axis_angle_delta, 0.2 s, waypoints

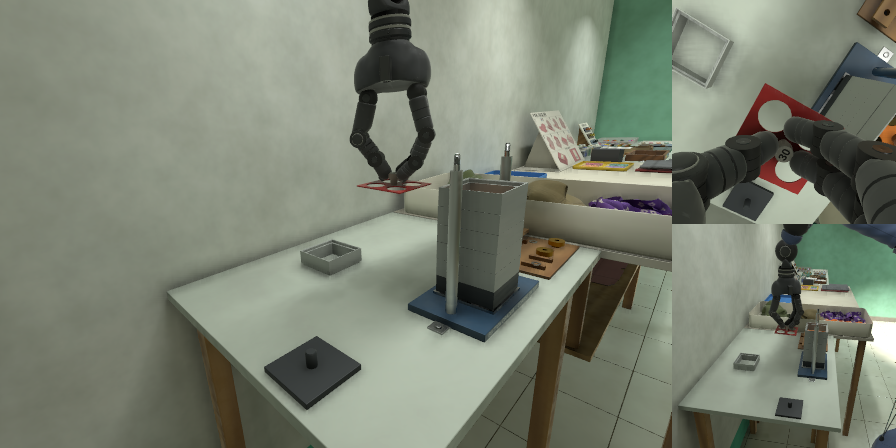R 755 -231 212, -2 1 -100, -100 0 2, 6, tips 0 -16 176, 15 9 177, -15 16 178. Camera 657 305 286, 34 -90 -29, -94 -33 -6

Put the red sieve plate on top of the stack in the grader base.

position: -3.9 -1.3 2.9; rotation: -0.25 0.88 -0.41 0.7; gripper: 0.4; thumb: 0.0 0.1 -0.1; index: 0.0 0.0 0.0; middle: 0.0 -0.3 -0.1
